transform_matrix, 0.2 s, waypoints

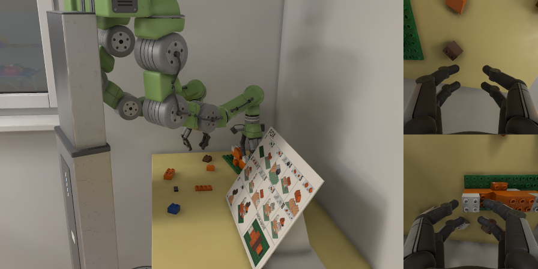R 544 -40 66, 3 -1 -100, 22 98 0, 44, tips 19 -30 146, 18 30 147, -18 21 145, -18 -21 145. L 412 194 60, 0 1 -100, -97 24 1, 42, tips 18 29 146, 18 -29 146, -18 -28 146, -18 29 146. Base. Camera -350 -1169 654, 48 82 -33, 87 -50 1
right matrix: -0.975 0.221 0.035 0.544 0.220 0.975 -0.012 -0.040 -0.037 -0.004 -0.999 0.066; gripper: 0.044; thumb: 0.019 -0.030 0.146; index: 0.018 0.030 0.147; middle: -0.018 0.021 0.145; ring: -0.018 -0.021 0.145
left matrix: -0.241 -0.970 -0.004 0.412 -0.970 0.241 0.008 0.194 -0.007 0.005 -1.000 0.060; gripper: 0.042; thumb: 0.018 0.029 0.146; index: 0.018 -0.029 0.146; middle: -0.018 -0.028 0.146; ring: -0.018 0.029 0.146
base: 0.000 0.000 0.000

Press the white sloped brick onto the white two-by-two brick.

right matrix: -0.977 0.212 0.035 0.546 0.212 0.977 -0.012 -0.041 -0.036 -0.004 -0.999 0.074; gripper: 0.042; thumb: 0.019 -0.029 0.147; index: 0.018 0.029 0.147; middle: -0.018 0.028 0.146; ring: -0.018 -0.028 0.146
left matrix: -0.241 -0.970 -0.004 0.412 -0.970 0.241 0.008 0.194 -0.007 0.006 -1.000 0.059; index: 0.018 -0.030 0.146; middle: -0.018 -0.029 0.146
